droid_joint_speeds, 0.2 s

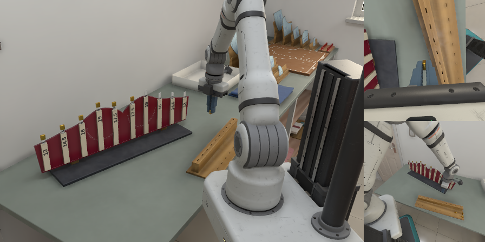R joints 97 32 106 0 41 -132, -2 -517 167, 0 -1 -100, -58 81 0, 6. Torso joints 532. Base. Camera 461 682 768, -25 -85 -46, -97 26 4

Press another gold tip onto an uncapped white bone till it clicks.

[-0.40, -0.17, -0.09, -0.04, 0.25, 0.54, 1.00, 0.000, 0.000, 0.000, 0.00]
